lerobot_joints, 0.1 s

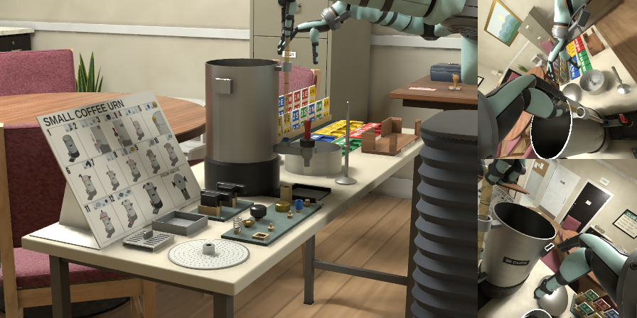R joints 61 52 -47 109 66 -72 80, 553 -93 339, 18 31 -93, 95 20 25, 81, tips 13 -10 103, 18 89 104, 3 90 105. L joints 93 54 -69 93 120 -67 14, 519 53 411, 3 -2 -100, -45 89 -3, 4, tips 13 -30 105, 21 -48 106, 5 -47 106. Torso joints 309. Base. Camera -260 1742 548, 46 -85 -24, -88 -48 0
{"right_j1.pos": 61.3, "right_j2.pos": 51.8, "right_j3.pos": -46.7, "right_j4.pos": 109.3, "right_j5.pos": 65.6, "right_j6.pos": -71.7, "right_j7.pos": 79.8, "right_grip.pos": 100, "right_thumb_x.pos": 12.6, "right_thumb_y.pos": -10.4, "right_thumb_z.pos": 103.3, "right_index_x.pos": 17.8, "right_index_y.pos": 89.0, "right_index_z.pos": 104.3, "right_middle_x.pos": 3.4, "right_middle_y.pos": 89.6, "right_middle_z.pos": 105.3, "left_j1.pos": 93.4, "left_j2.pos": 54.1, "left_j3.pos": -69.4, "left_j4.pos": 93.4, "left_j5.pos": 120.0, "left_j6.pos": -67.2, "left_j7.pos": 14.5, "left_grip.pos": 6, "left_thumb_x.pos": 13.2, "left_thumb_y.pos": -30.3, "left_thumb_z.pos": 104.6, "left_index_x.pos": 20.8, "left_index_y.pos": -47.6, "left_index_z.pos": 105.9, "left_middle_x.pos": 5.4, "left_middle_y.pos": -47.2, "left_middle_z.pos": 105.7, "t1.pos": 309.1, "forward.pos": 0.0, "left.pos": 0.0, "turn_left.pos": 0.0}

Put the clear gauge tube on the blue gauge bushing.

{"right_j1.pos": 61.9, "right_j2.pos": 52.1, "right_j3.pos": -46.5, "right_j4.pos": 109.5, "right_j5.pos": 66.3, "right_j6.pos": -72.2, "right_j7.pos": 80.1, "right_grip.pos": 100, "right_thumb_x.pos": 12.6, "right_thumb_y.pos": -10.3, "right_thumb_z.pos": 103.3, "right_index_x.pos": 17.8, "right_index_y.pos": 89.0, "right_index_z.pos": 104.3, "right_middle_x.pos": 3.4, "right_middle_y.pos": 89.6, "right_middle_z.pos": 105.3, "left_j1.pos": 91.1, "left_j2.pos": 54.1, "left_j3.pos": -71.2, "left_j4.pos": 95.1, "left_j5.pos": 116.2, "left_j6.pos": -63.1, "left_j7.pos": 13.8, "left_grip.pos": 0, "left_thumb_x.pos": 13.8, "left_thumb_y.pos": -36.4, "left_thumb_z.pos": 102.8, "left_index_x.pos": 19.8, "left_index_y.pos": -43.5, "left_index_z.pos": 104.4, "left_middle_x.pos": 5.1, "left_middle_y.pos": -44.0, "left_middle_z.pos": 104.2, "t1.pos": 305.1, "forward.pos": 0.0, "left.pos": 0.1, "turn_left.pos": 0.0}
